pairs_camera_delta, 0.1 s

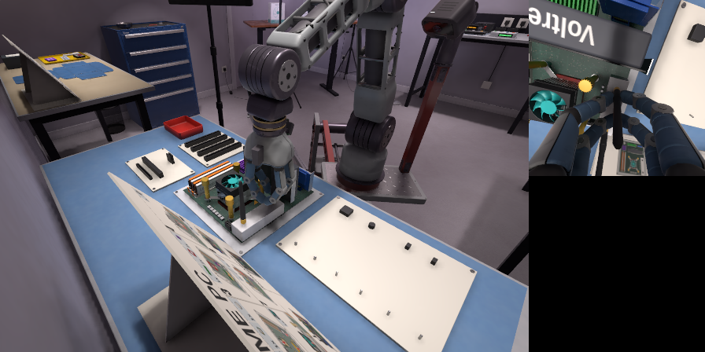R 10 38 563, 1 81 58, 87 28 -41, 6, tips 18 -10 147, 18 12 147, -18 5 145, -18 -5 145. Base. Camera 439, -1 -81 -59

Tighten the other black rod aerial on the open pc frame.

position x=-6 y=-2 z=+3 rotation rx=+0.3 ry=+19.2 rz=+13.6 grip=-6 thumb thumb_x=+1 thumb_y=+10 thumb_z=-4 index index_x=+0 index_y=-15 index_z=-7 middle middle_x=+0 middle_y=-9 middle_z=-5 ring ring_x=+0 ring_y=+9 ring_z=-5 | base forward=+0 left=+0 turn_left=+0.0
